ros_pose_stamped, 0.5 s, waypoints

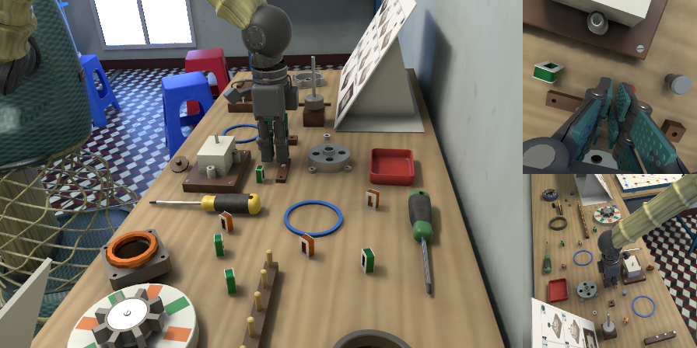R 677 -597 28, 0 0 -100, 35 94 0, 8. Camera 562 -1341 423, 10 86 -51, 98 -16 -8
pose: {position: {x: 0.6769, y: -0.5971, z: 0.0275}, orientation: {x: -0.178, y: -0.984, z: -0.002, w: 0.002}}
gripper: {position: 0.0080}

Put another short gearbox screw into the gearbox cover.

pose: {position: {x: 0.6757, y: -0.5969, z: 0.0730}, orientation: {x: -0.178, y: -0.984, z: -0.001, w: 0.002}}
gripper: {position: 0.0060}
